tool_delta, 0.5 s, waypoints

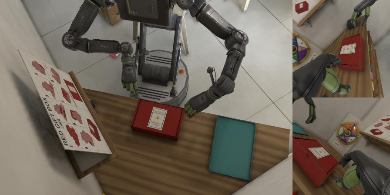R -185 1337 632, 5 85 -52, 9 -52 -85, 40, tips 15 19 124, 24 74 125, 6 75 125, -10 40 66, -21 39 59. L 115 1304 516, -7 100 -2, 94 7 33, 70, tips 15 -4 124, 21 -89 125, 4 -89 125, -12 -90 122, -28 -92 108. Base. Camera 2315, -9 91 40, 100 9 0

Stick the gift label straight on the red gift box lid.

done
